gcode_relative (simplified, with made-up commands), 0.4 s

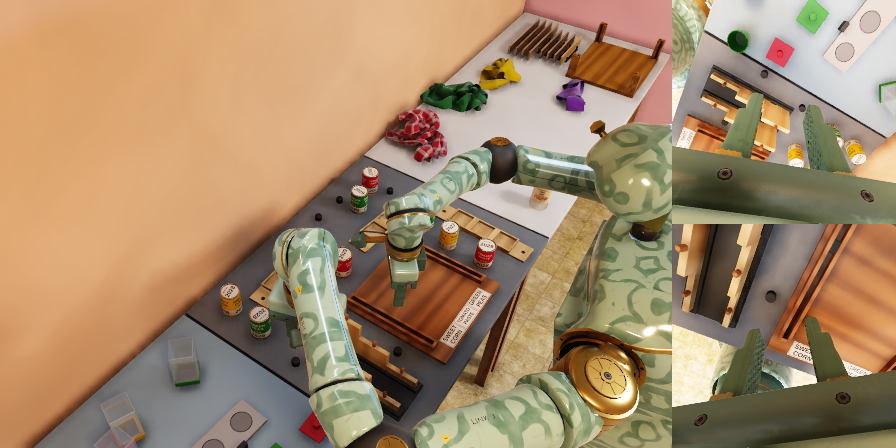R 479 55 178, 0 0 -100, 58 -81 0, 38. L 506 327 303, 0 0 -100, 96 27 0, 38. Base. Camera 161 803 1142, 38 -61 -70, -84 -54 2

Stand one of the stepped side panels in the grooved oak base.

T1 G91 G1 X7.6 Y29.2 Z-26.6 A-0.4 B0.4 C-16.7 S37.7
